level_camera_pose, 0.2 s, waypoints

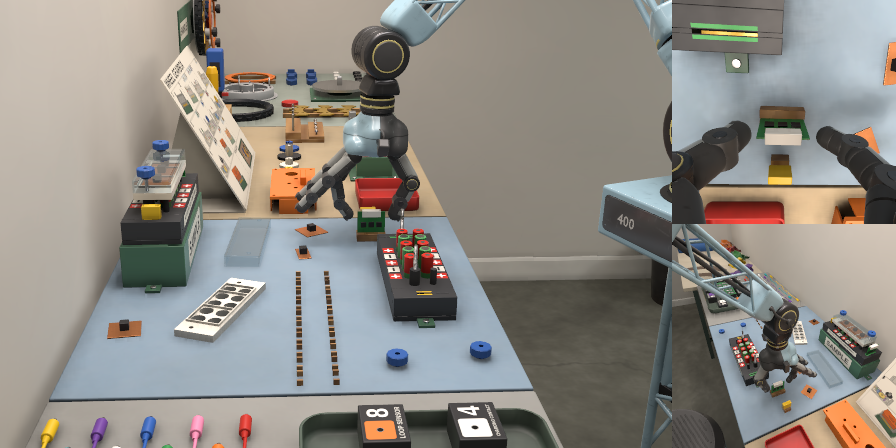R 65 498 1416, -4 100 0, -100 -4 -5, 61, tips 0 -43 176, 30 125 157, 0 41 178, -30 124 158. Camera 558, 0 35 94, 100 0 0
R516625604496600500400496495061t500500500i500500500m500500500r500500500

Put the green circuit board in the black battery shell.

R516626604496600500400496495062r500501499
